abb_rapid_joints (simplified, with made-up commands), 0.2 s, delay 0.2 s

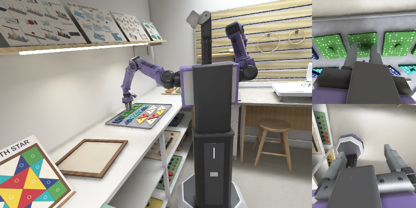R joints 162 -13 -27 98 45 -86 -5, 474 -345 323, 0 0 -100, 0 -100 0, 94. L joints 139 51 -26 76 -6 -53 34, 397 651 35, 0 0 -100, 86 -51 0, 32. Torso joints 708. Base. Camera -1068 179 564, 94 14 -32, 11 -99 -11
T_ROB_R: MoveAbsJ [161.9,-13.0,-26.9,97.8,45.3,-85.8,-4.5], v10, fine, tool0;
T_ROB_R: g_MoveTo 94.0;
T_ROB_L: MoveAbsJ [138.9,50.6,-25.5,75.7,-5.8,-53.4,33.5], v10, fine, tool0;
T_ROB_L: g_MoveTo 31.6;
Set_torso [708.4];
Set_base [0.0,0.0,0.0];

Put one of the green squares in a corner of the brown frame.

T_ROB_L: MoveAbsJ [137.9,51.0,-24.9,75.3,-6.0,-52.7,33.2], v20, fine, tool0;
Set_base [-0.1,0.0,0.0];
